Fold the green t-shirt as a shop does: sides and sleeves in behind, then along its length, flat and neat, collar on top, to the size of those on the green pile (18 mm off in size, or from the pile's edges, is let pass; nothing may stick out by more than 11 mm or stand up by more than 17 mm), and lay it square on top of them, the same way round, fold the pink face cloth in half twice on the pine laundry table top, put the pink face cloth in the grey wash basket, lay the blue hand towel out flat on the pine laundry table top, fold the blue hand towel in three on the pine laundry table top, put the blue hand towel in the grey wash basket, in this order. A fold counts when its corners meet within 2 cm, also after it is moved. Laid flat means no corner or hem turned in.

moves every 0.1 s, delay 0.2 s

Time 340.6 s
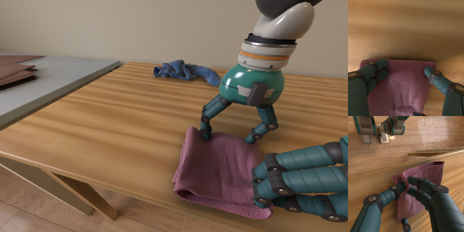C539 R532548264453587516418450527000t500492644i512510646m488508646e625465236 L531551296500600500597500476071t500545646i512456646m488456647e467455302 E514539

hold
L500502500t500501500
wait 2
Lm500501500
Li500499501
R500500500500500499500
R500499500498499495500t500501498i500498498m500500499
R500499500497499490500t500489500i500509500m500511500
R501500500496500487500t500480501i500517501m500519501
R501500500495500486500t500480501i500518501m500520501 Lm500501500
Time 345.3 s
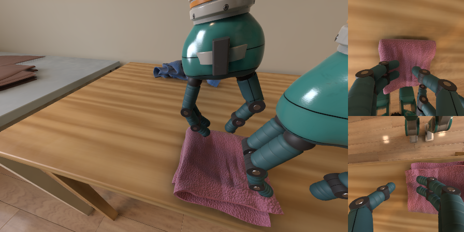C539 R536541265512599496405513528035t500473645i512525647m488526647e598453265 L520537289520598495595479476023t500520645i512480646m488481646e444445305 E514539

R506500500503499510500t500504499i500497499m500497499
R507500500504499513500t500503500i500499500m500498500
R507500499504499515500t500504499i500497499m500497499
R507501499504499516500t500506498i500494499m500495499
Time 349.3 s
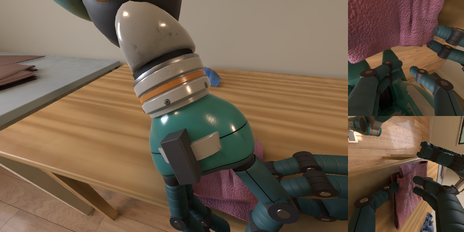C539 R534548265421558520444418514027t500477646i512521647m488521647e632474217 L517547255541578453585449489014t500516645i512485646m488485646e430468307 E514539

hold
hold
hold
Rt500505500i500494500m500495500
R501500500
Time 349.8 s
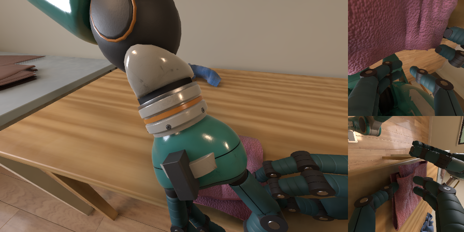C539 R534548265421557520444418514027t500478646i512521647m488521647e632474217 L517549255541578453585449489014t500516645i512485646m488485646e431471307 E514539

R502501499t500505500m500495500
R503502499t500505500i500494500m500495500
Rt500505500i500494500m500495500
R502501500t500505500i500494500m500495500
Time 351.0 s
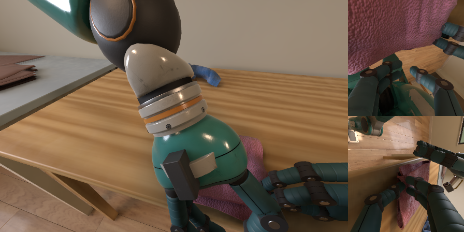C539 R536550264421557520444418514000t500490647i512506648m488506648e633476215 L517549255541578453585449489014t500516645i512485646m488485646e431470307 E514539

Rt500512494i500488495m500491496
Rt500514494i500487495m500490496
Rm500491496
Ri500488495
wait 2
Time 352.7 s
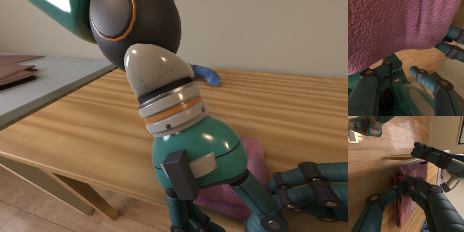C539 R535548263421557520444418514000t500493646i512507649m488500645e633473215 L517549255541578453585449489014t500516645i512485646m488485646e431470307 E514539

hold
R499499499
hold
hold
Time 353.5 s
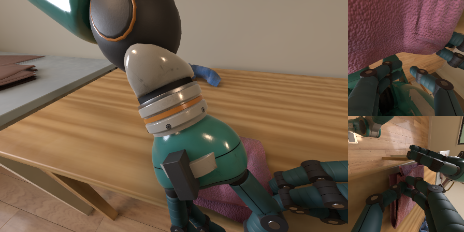C539 R534545263421558520444418514000t500493646i512507649m488500645e633471215 L517549255541578453585449489014t500516645i512485646m488485646e431470307 E514539

R502491503
R502492503
hold
hold
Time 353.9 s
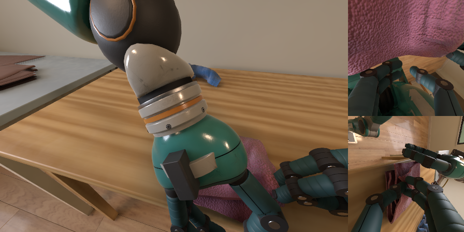C539 R535541264421558520444418514000t500493646i512507649m488500645e633469214 L517549255541578453585449489014t500516645i512485646m488485646e431470307 E514539

hold
R500497503 L502500499
R501495506 L504500498
R502494509 L506500497
R502493510 L507501497e509499500
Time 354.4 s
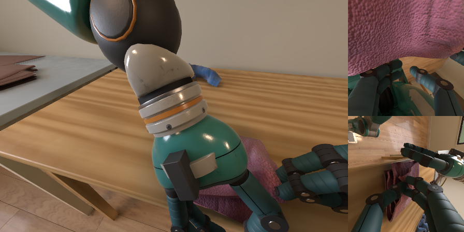C539 R535540265421558520444418514000t500493646i512507649m488500645e633468214 L518549254541578453585449489014t500516645i512485646m488485646e432471307 E514539

R502492510 L507501497e509499500
R503492510 L507501497e508500500
R502494509 L506501497e507502501
R501495507 L505500498e505501501
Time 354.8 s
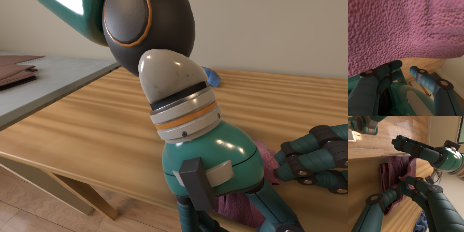C539 R536537269421558520444418514000t500493646i512507649m488500645e633468215 L520550253541578453585449489014t500516645i512485646m488485646e436471307 E514539

R501497504 Le503500500
R501499501501501500500
hold
hold
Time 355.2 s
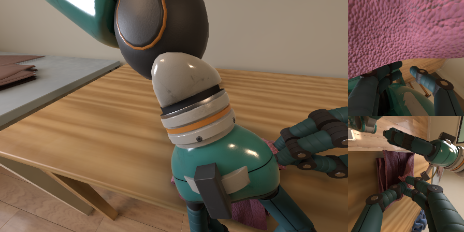C539 R537535272421558520444418514000t500493646i512507649m488500645e633467216 L522550252541578453585449489014t500516645i512485646m488485646e437471307 E514539

hold
L500500501
L501500503
L502500505
L502500507
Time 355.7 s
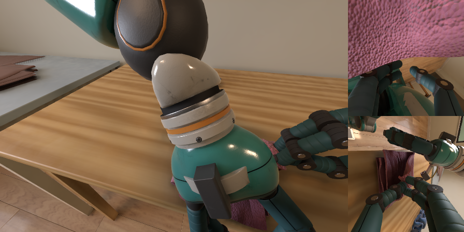C539 R537536272421557521444418514000t500493646i512507649m488500645e633467215 L522550253541578453585449489014t500516645i512485646m488485646e437471307 E514539

L502500507
L502500507
L502500507
L502500507
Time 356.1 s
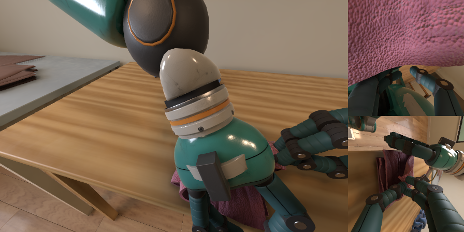C539 R537536272421557521444418514000t500493646i512507649m488500645e633467215 L523550255541578453585449489014t500516645i512485646m488485646e436472307 E514539

L502500506
L502500504
hold
hold
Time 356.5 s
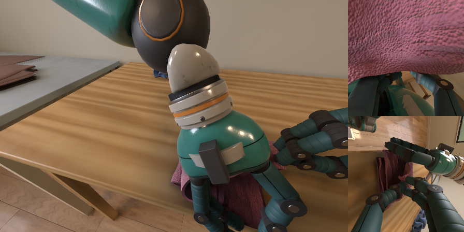C539 R537536272421557521444418514000t500493646i512507649m488500645e633467215 L524550258541578453585449489014t500516645i512485646m488485646e436472307 E514539

hold
L497498498t500503500i500497500m500497500
L494494495
L492490493
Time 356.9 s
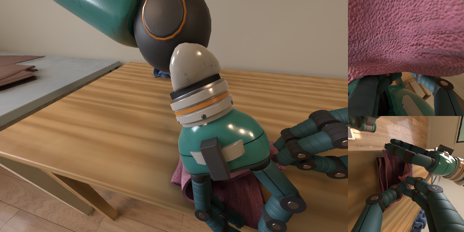C539 R537536272421557521444418514000t500493646i512507649m488500645e633467215 L523549258541578453585449489016t500517645i512484646m488484646e436472307 E514539

R499500500 L490487493
R496500497 L487485497502500500500
R493501494 L486483502504500501500
R492502492e499496505 L486482505505499501500e490474499
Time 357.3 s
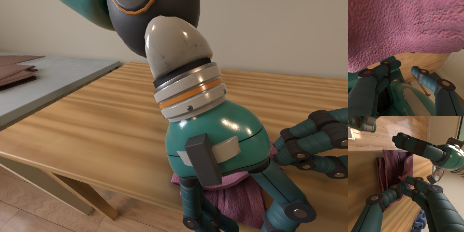C539 R536536271421557521444418514000t500493646i512507649m488500645e633467216 L519544256541579454585449488019t500519645i512482646m488482646e432467307 E514539

R493503492e499497505 L486482506505499501500
R495504492e499499503 L487484507505499502500
R495506492e499501503 L490487508506499502500
R495507493e499502503 L495492507506499502500
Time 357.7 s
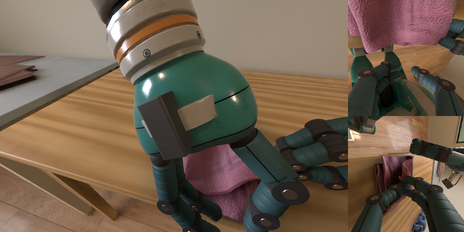C539 R533537268421557521444418514000t500493646i512507649m488500645e633466218 L513537258540583461586451486020t500519645i512482646m488482646e427456306 E514539

R496509493e499503504 L499497507505499502500
R497509493e499503504 L505500508505500502500
R497509494e499504504 L509502510506500502500
R497509496e498504504 L512502512506499502500
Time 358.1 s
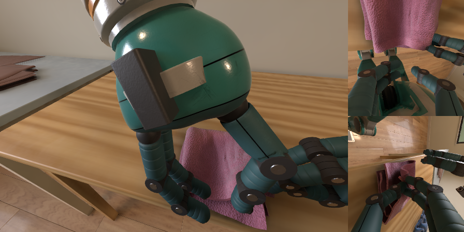C539 R531541264421557521444418514000t500493646i512507649m488500645e632467219 L513535263538587470588456482020t500519645i512482646m488482646e428451306 E514539

R497510495e498504505 L514504511505499502500
R498510496e498505505 L512505509504500501500
R498511496e499506504 L509505506502500501500
R499506498e499503502 L505502504
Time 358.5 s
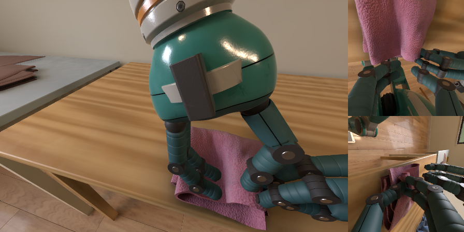C539 R530545262421557521444418514000t500493646i512507649m488500645e631469221 L518537267536590476589459480020t500519645i512482646m488482646e435450306 E514539

Re499500501
hold
hold
hold
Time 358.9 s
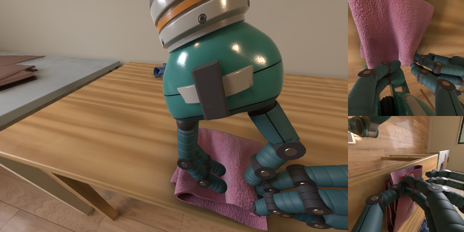C539 R530547262421557521444418514000t500493646i512507649m488500645e631470222 L519537268536590476589460480020t500519645i512482646m488482646e436450306 E514539

L501500503502499499500
R501501500 L503500507504499499500
R502502500 L504501509506499499500
R502502500 L505502510507499498500
R502501500 L506502508507499498500
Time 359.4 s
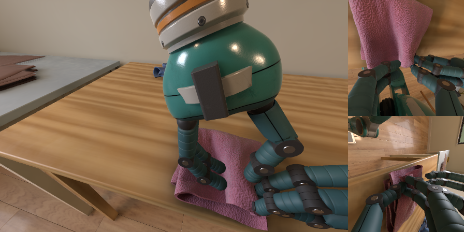C539 R530547262421557521444418514000t500493646i512507649m488500645e631471221 L520537270537591480589459480020t500519645i512482646m488482646e437450306 E514539

R502502501 L508503506506498499500
R502502500 L513506503503499499500
R502502500 L518508501
R502502500 L519508499
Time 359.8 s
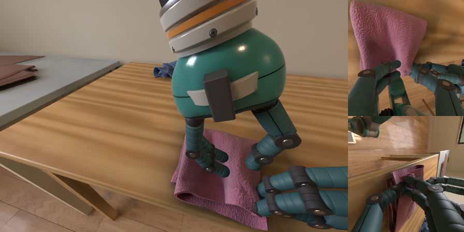C539 R531548262421557521444418514000t500493646i512507649m488500645e632472219 L523538273539591490589460478020t500519645i512482646m488482646e441451307 E514539

R502501500 L516506498e518504499
L509504498
hold
hold
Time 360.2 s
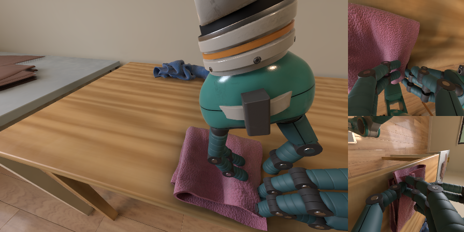C539 R531548262421557521444418514000t500493646i512507649m488500645e632473218 L530542273539591490588459477020t500519645i512482646m488482646e447454306 E514539

hold
L501502501
L502505500
L502508500
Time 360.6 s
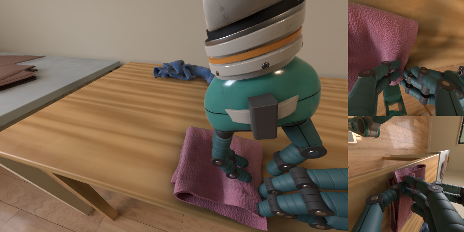C539 R531548262421557521444418514000t500493646i512507649m488500645e632473218 L531542273540591490588459478020t500519645i512482646m488482646e448454306 E514539

L501509500
L499509500
L497507501
L493505502
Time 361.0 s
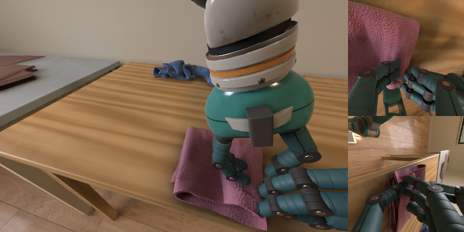C539 R531548262421557521444418514000t500493646i512507649m488500645e632473218 L531546273540591489588459478020t500519645i512482646m488482646e448457307 E514539

L489504502
L488503501
L489501501
L489500501
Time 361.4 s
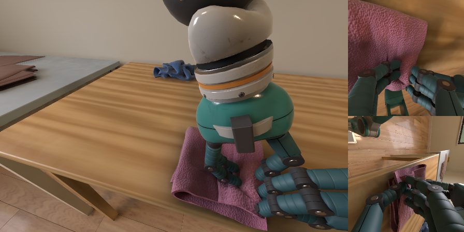C539 R531548262421557521444418514000t500493646i512507649m488500645e632473218 L527548273540591490588459478019t500519645i512482646m488482646e445458307 E514539

L489500501
L489500500e492496500
L489500500
L492500500
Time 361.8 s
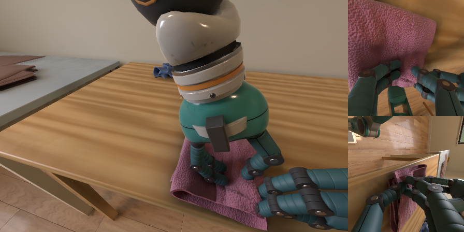C539 R531548262421557521444418514000t500493646i512507649m488500645e632473218 L523548274540591490588459478019t500519645i512482646m488482646e440458307 E514539

L495500500
L498500500
hold
L500500500
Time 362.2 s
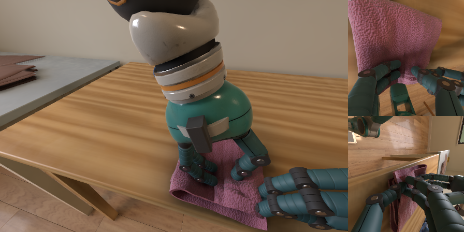C539 R531548262421557521444418514000t500493646i512507649m488500645e632473218 L520548274540591490588459478019t500519645i512482646m488482646e438457307 E514539

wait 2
L498500500
L495500500
L492501499
L491501499
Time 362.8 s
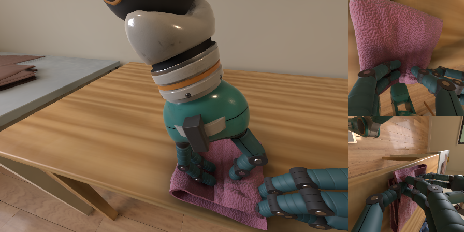C539 R531548262421557521444418514000t500493646i512507649m488500645e632473218 L519548274540591490588459478019t500519645i512482646m488482646e437457307 E514539

L490501500
L489500500
L489500500
L489501500
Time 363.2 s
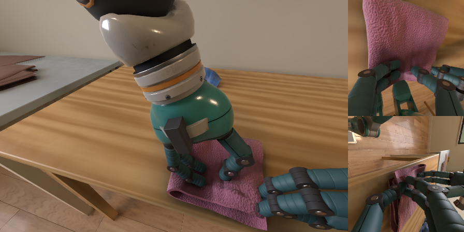C539 R531548262421557521444418514000t500493646i512507649m488500645e632473218 L514548274540591490588459477019t500519645i512482646m488482646e433457307 E514539

L490501501
L490500501
L492500501e494496499
L494501501
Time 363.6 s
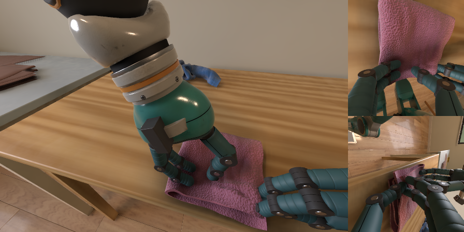C539 R531548262421557521444418514000t500493646i512507649m488500645e632473218 L509548274540591490588459477019t500519645i512482646m488482646e428457306 E514539

hold
L499500500
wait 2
Rt500508496i500490495m500499499
R499500501t500499498i500500497m500508501
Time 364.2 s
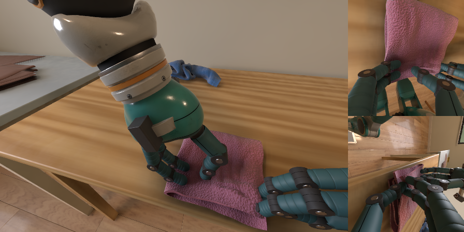C539 R531548262421557521444418514000t500493646i512507649m488500645e632473218 L508548274539591490588459477019t500519645i512482646m488482646e427456306 E514539

R498499501t500488500i500511498m500519502
R498498501t500484500i500515498m500519501
R498498500t500484500i500516499m500517501
R498498500t500492500i500509500
R498498500
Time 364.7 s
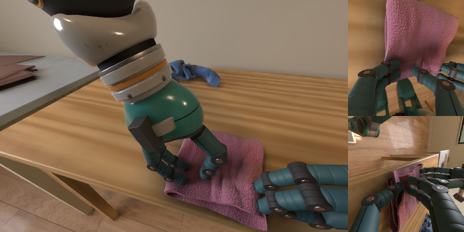C539 R531547262421557521444418514017t500482646i512516647m488515646e632472220 L508548274539591490588459477019t500519645i512482646m488482646e427456306 E514539

R498497500
R498497500
R499497501
R502498500
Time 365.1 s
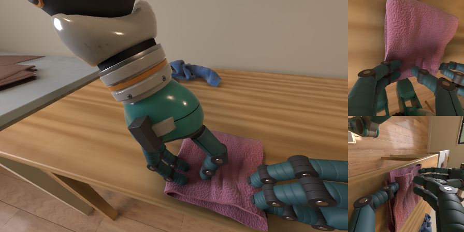C539 R530546262421557521444418514028t500477645i512522647m488522647e631470221 L508548274539591490588459477019t500519645i512482646m488482646e427456306 E514539

R505500498
R507500497
R509500497
R509500497
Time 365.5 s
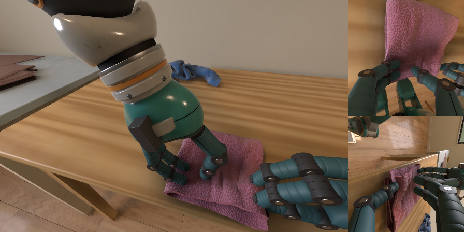C539 R531546262421557521444418514028t500477645i512522647m488522647e632471218 L508548274539591490588459477019t500519645i512482646m488482646e427456306 E514539

R508501496
R506502494
R505503493
R504503493
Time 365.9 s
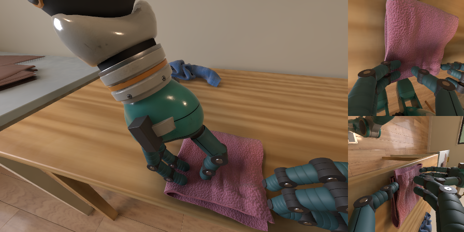C539 R535546260421557521444418514028t500477645i512522647m488522647e634472212 L508548274539591490588459477019t500519645i512482646m488482646e427456306 E514539

R502503495
R501502497
hold
hold
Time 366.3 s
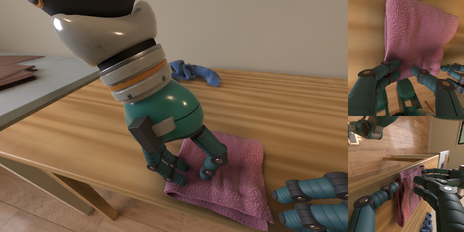C539 R536547258421557521445418514028t500477645i512522647m488522647e634473209 L508548274539591490588459477019t500519645i512482646m488482646e427456306 E514539

hold
R499501498
R499502496
R497504494
R496505493
